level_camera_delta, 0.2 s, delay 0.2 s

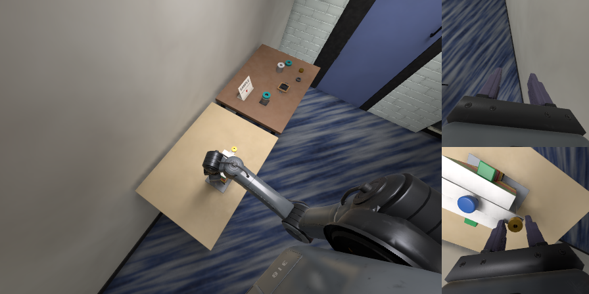R -28 831 227, 1 100 1, 9 1 -100, 40. L -674 601 -452, -51 76 -41, -62 0 78, 54. Base. Head -41 65. Camera 1019, 0 91 42, 100 0 0

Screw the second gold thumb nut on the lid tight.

R500500500499392500500 L500500500500500500500
